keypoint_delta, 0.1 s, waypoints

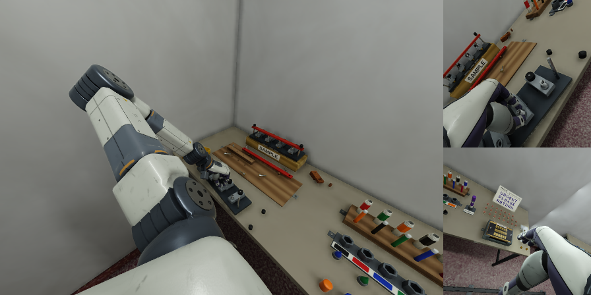R 461 175 -431, 0 100 0, 92 0 40, 96, tips 15 -12 123, 21 106 124, 4 106 125, -13 107 122, -28 104 102. L 1 552 464, 1 100 -1, -96 1 -27, 3, tips 15 -34 125, 16 -59 127, 7 -45 63, -10 -43 56, -22 -42 51. Base. Head 67 36. Camera 608, 0 59 81, 100 0 0

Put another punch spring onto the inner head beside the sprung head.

R500500500 L501500502491500495506500499t500506500i499494499m500500502r500501502l501502502 B500500500 E496500
